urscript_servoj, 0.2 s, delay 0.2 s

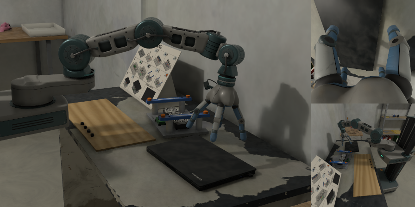R joints 13 26 66 44 27 77 -18, 564 -395 105, -18 1 -98, 67 -73 -13, 160, tips 0 -93 157, 94 0 158, 0 93 158, -93 0 157. Torso joints 578. Base. Camera -331 -1392 641, 52 80 -32, 84 -54 1
servoj([0.2303, 0.4507, 1.1505, 0.7702, 0.4786, 1.3389, -0.3169])
rq_move(0)
set_thumb([0.000, -0.093, 0.157])
set_index([0.094, 0.000, 0.158])
set_middle([0.000, 0.093, 0.158])
set_ring([-0.093, 0.000, 0.157])
set_torso([0.578])
set_base([0.000, 0.000, 0.0000])

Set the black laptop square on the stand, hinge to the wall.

servoj([0.1923, 0.5032, 1.2057, 0.7316, 0.4541, 1.3208, -0.3056])
set_middle([0.000, 0.094, 0.158])
set_base([0.000, 0.000, -0.0004])
